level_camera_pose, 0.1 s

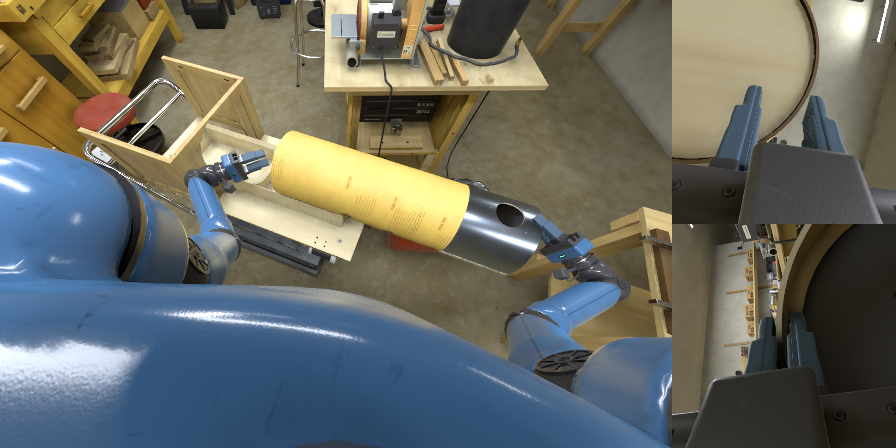R 577 617 295, -55 -3 84, 0 100 3, 11. L -252 643 547, 91 0 42, 0 -100 -1, 36. Base. Camera 1391, 0 91 42, 100 0 0
R644654324445497584500600503011 L437661387591500542500400499036 B500500500

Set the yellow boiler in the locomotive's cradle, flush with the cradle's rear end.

R644654324445498584501600503000 L431669378586500550500400500036
